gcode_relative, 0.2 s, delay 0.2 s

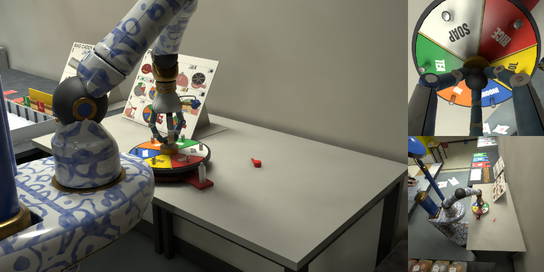R 427 142 95, 0 0 -100, -100 8 0, 29, tips 0 -22 146, 20 11 146, -19 12 146. Base. Camera -429 -812 576, 68 64 -35, 68 -73 -2

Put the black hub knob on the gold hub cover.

G91 G1 X0.8 Y0.6 Z-0.1 A0.1 B-0.1 C-24.8 S13.9
M100 (thumb) 0.0 -0.3 1.1
M100 (index) 0.4 1.5 1.0
M100 (middle) -1.1 0.0 1.0
